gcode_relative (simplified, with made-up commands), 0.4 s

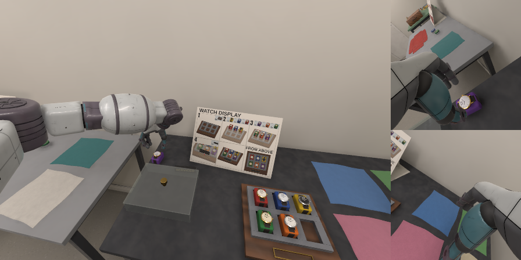R 538 -634 1178, 0 0 -100, 100 0 0, 119, tips 21 -13 152, 30 130 154, 6 130 155. L 775 327 949, 0 0 -100, -10 -100 0, 61, tips 21 -17 153, 30 -98 155, 6 -99 155. Base. Head 10 35. Camera 189 15 1485, 81 14 -57, 17 -98 0

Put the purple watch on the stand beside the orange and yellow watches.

T2 G91 G1 X1.0 Y0.5 Z-23.2 A-0.1 B0.0 C0.4 S61.1
